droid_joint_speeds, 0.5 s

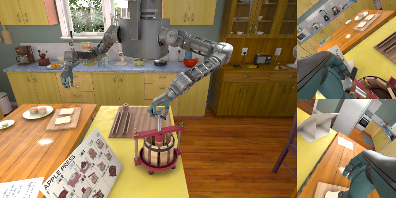R joints -33 48 28 128 61 -64 -8, 391 -398 1202, 1 1 -100, 94 34 1, 36, tips 15 22 124, 24 72 126, 6 72 125, -10 40 66. L joints 23 80 -40 108 105 -51 -54, 444 348 1191, 0 0 -100, -43 91 0, 40, tips 14 -19 124, 24 -75 125, 6 -75 125, -10 -40 66. Torso joints 738. Base. Camera 1208 697 1692, -79 -43 -44, -48 88 0

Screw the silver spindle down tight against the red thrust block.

[0.00, 0.00, 0.00, 0.00, 0.00, 0.00, 0.00, 0.63, 0.000, 0.000, 0.000, 0.000, 0.000, 0.000, 0.000, 0.000, 0.000, 0.000, 0.000, 0.000, 0.37, -0.51, -0.05, -0.47, -0.02, -1.14, -1.16, 0.57, 0.000, 0.000, 0.000, 0.000, 0.000, 0.000, 0.000, 0.000, 0.000, 0.000, 0.000, 0.000, 0.000, 0.000, 0.000, 0.000]
